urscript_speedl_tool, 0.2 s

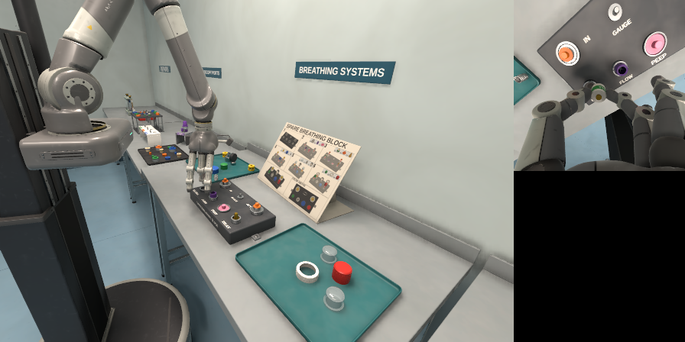R -176 373 811, 0 100 -4, -6 -4 -100, 23, tips 0 -25 175, 30 97 176, 0 21 178, -30 95 176. Base. Camera 487, 2 39 92, 100 -4 0

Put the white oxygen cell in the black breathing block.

speedl(in_tool([-0.045, -0.062, 0.047, 0.01, -0.01, 0.05]), a=5)
rq_move(242)
set_thumb([0.000, 0.000, 0.000])
set_index([0.000, 0.000, 0.000])
set_middle([0.000, 0.000, 0.000])
set_ring([0.000, 0.000, 0.000])
set_base([0.000, 0.000, 0.00])
